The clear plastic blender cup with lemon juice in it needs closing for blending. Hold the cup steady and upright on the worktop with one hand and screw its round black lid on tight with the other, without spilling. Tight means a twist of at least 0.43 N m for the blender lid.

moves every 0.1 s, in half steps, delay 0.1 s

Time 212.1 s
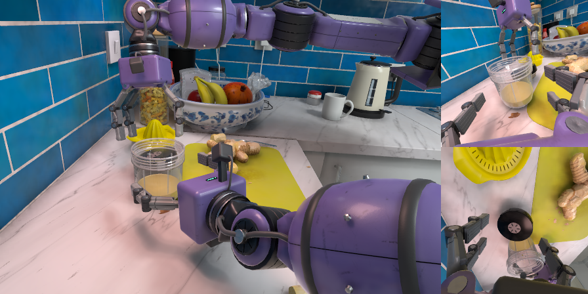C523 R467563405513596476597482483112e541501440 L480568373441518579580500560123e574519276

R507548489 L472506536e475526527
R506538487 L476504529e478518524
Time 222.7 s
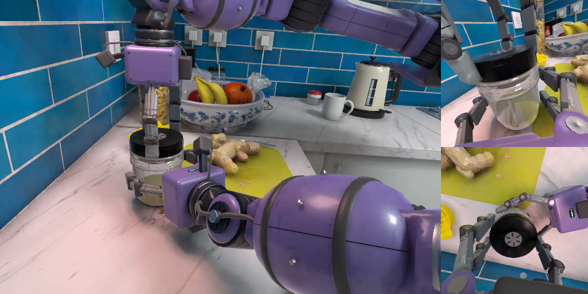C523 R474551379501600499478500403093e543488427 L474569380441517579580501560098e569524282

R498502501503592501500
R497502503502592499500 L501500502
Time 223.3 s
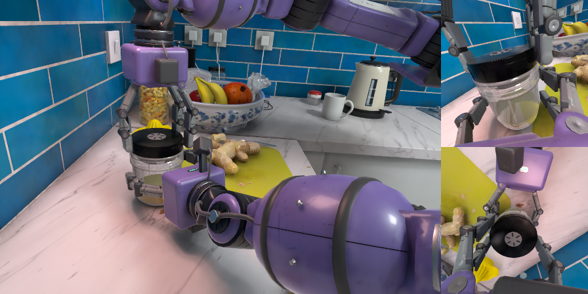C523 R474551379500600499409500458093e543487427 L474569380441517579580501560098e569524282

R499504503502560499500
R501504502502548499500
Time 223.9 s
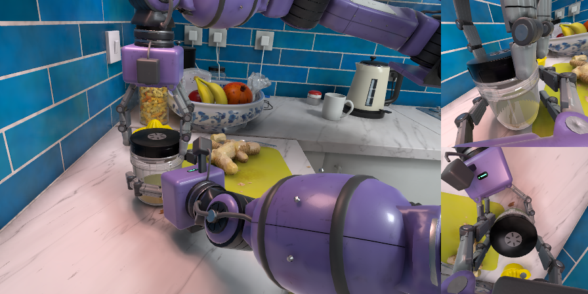C523 R474551379500600500400500502093e543486427 L474569380442517580581501558098e568523282

hold
R498502501499510498500
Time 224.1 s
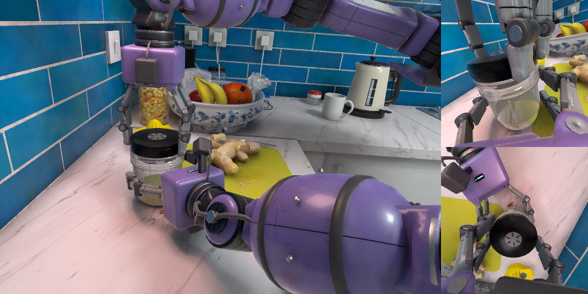C523 R474551379499600500400499504093e543486427 L474569380443517580581501558098e569523282

hold
R500504500500508500500
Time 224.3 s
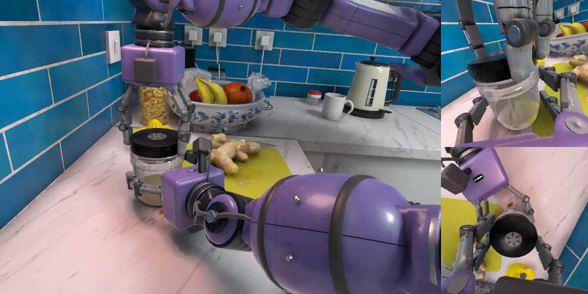C523 R474551380500600500400500506093e543486427 L474569380443517580581501558098e568523282

R500504500500508500500
hold
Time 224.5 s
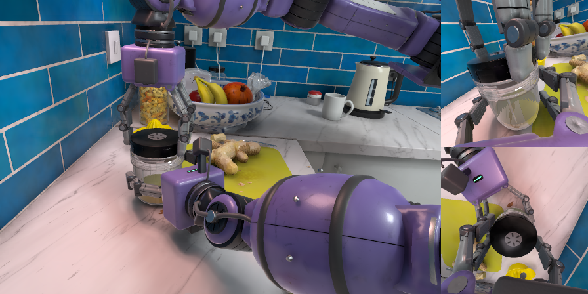C523 R474551379500600500400500507093e543486427 L474569380443517580581501558098e569523282

hold
R500500500500500500500 L500500500500500500500
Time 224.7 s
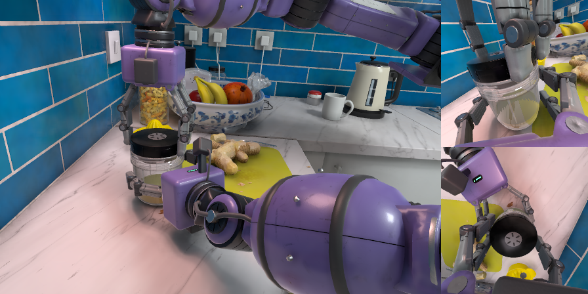C523 R474551380500600500400500507093e543486427 L474569380443517580581501558098e568523282

hold
hold
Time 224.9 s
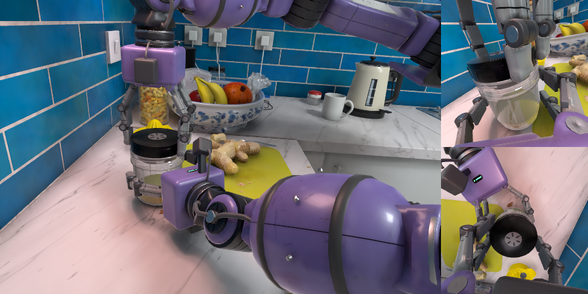C523 R474551379500600500400500507093e543486427 L474569380443517580581501558098e568523282

hold
R500500500500500500519 L500500500500500500524
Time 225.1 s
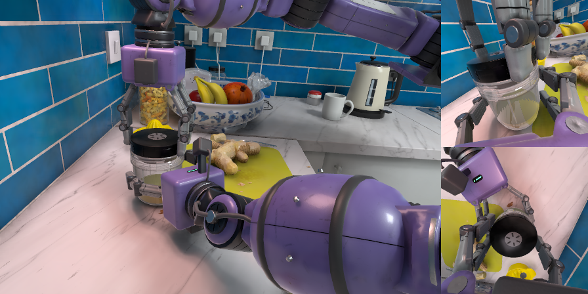C523 R474551379500600500400500507093e543486427 L474569380443517580581501558098e568523282

hold
hold
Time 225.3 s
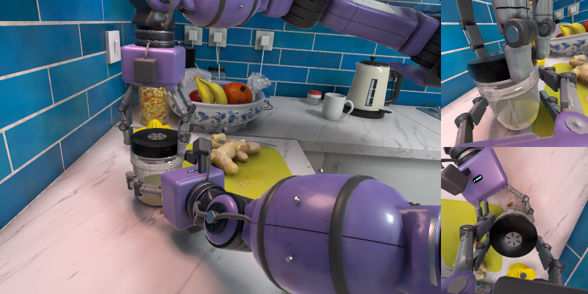C523 R474551379500600500400500507093e543486427 L474569380443517580581501558099e568523282

hold
hold
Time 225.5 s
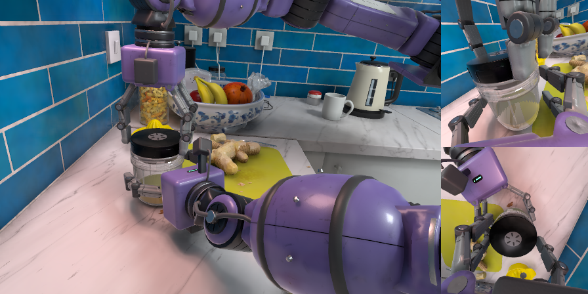C523 R474551380500600500400500507112e543486427 L474569380443517580581501558122e568523282

hold
R500498500500502500500 L501500497500500500505
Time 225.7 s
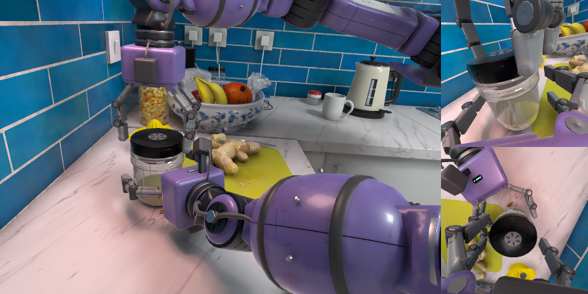C523 R474551379500600500400500507112e543486427 L474569380443517580581501558122e568523282

R500488500499506498500 L507498489498498501500
R503472501 L516494478498496501500
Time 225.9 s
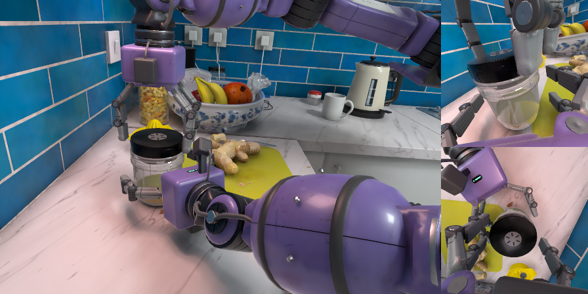C523 R474550380500600500400500509112e543486427 L475569380442517580581501558127e569523281

R514446506500502500500 L529490459e540500466
R529428512500500500517 L541486445e549484457
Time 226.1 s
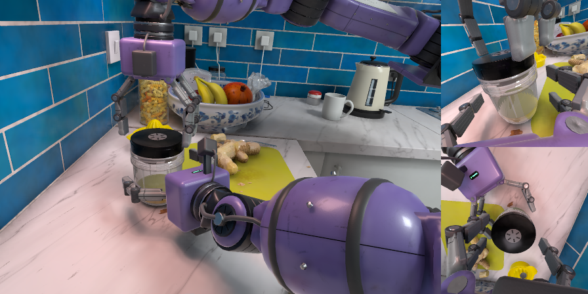C523 R475545380500600500400500510112e544482429 L478568375441517579580502560127e574523278

R543426518500500500500 L546480439e549466457
R556436524 L542476442e547458462
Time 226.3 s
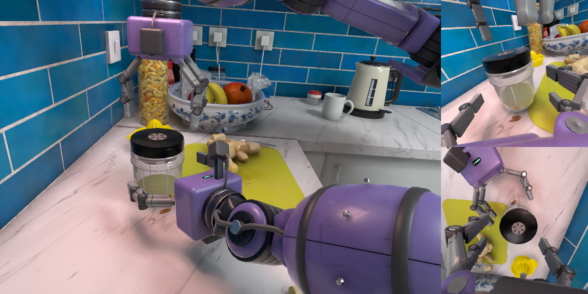C523 R479537382500600500400500510112e545475435 L483566369441518579580502560127e579520273

R564448528 L540474443e547450464
R565460527 L538472448
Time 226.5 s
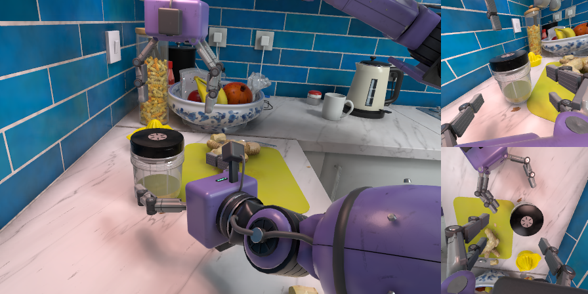C523 R486531385499600500400499510117e547468444 L487563362441517579580502560127e584514269

R553474521 L530478461
R534484514 L518484477
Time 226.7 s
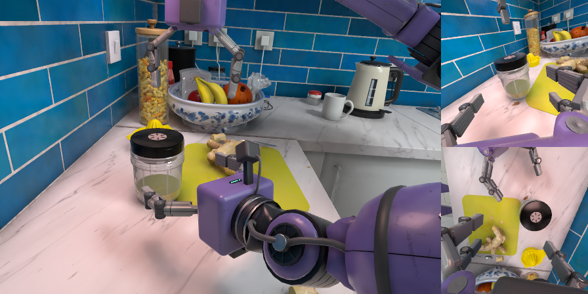C523 R493527387499600500400499510128e549464450 L491560358441517579580502560127e588510266

R514496506 L505494490
R503500501
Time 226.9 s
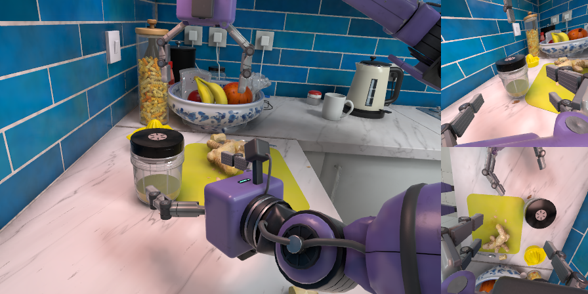C523 R495527388499600500400499510128e550463452 L492559356441517579580502560127e589509265

hold
hold
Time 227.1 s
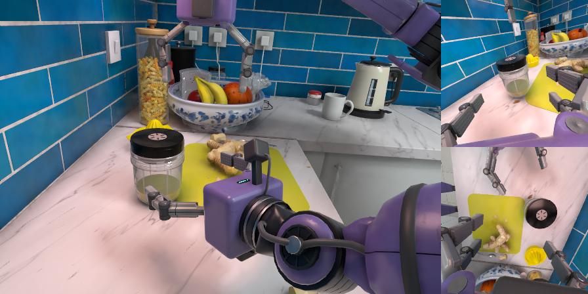C523 R494527388500600500400500510128e550463452 L491560356441517579580502559127e589509266

hold
hold
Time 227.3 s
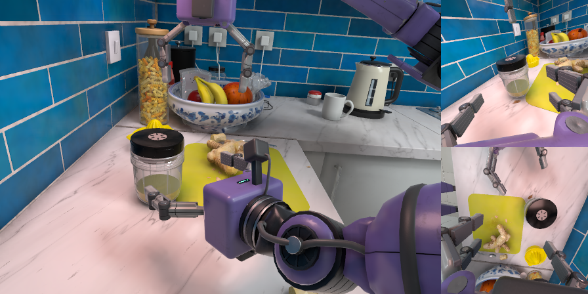C523 R495527388500600500400500510128e550463452 L492559356441517579580502559127e589509266

L500500500
hold
hold
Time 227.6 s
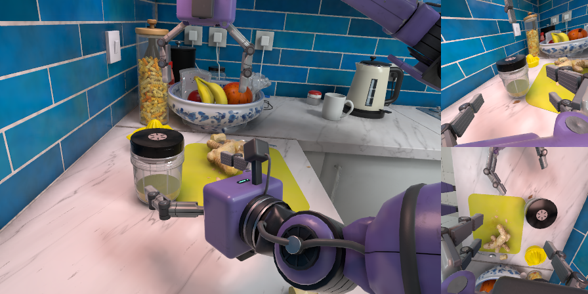C523 R494527388500600500400500510128e550464452 L491559356441517579580502559127e589509266

hold
hold
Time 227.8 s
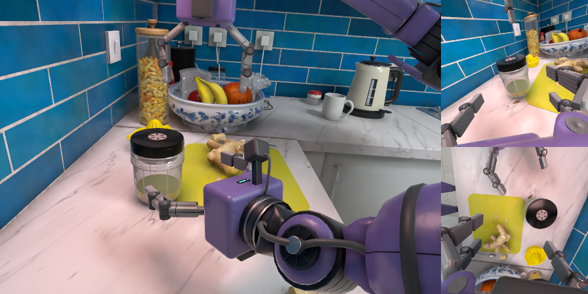C523 R495527388500600500400500510128e550464452 L492559356441517579580502559127e589509266

hold
hold
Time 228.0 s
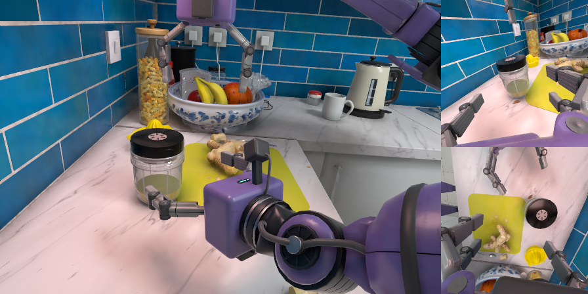C523 R495527388500600500400500510128e550464452 L492559356441517579580502559127e589509266

hold
hold
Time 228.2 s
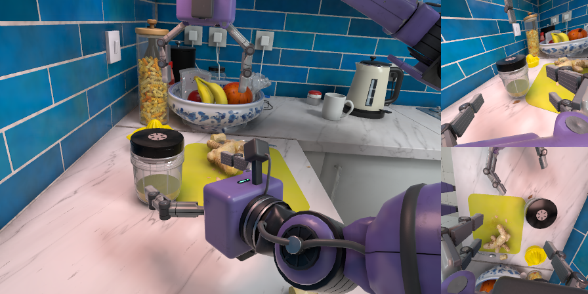C523 R495527388500600500400500510128e550464452 L492559356441517579580502559127e589509266

done
